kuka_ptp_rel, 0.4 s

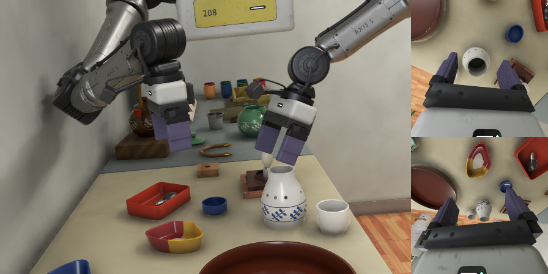R joints 43 25 -43 101 49 -113 119, 514 -154 210, 1 2 -100, -94 -35 -1, 94. L joints 87 28 -122 109 61 -34 -154, 460 36 148, 16 -44 -88, -94 -35 0, 80. Torso joints 430. Base. Camera 1337 -61 424, -97 -4 -26, -1 99 -10

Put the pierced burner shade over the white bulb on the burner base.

L: PTP_REL {A1 -0.46, A2 -0.11, A3 0.01, A4 -0.22, A5 -0.54, A6 0.05, A7 0.24}
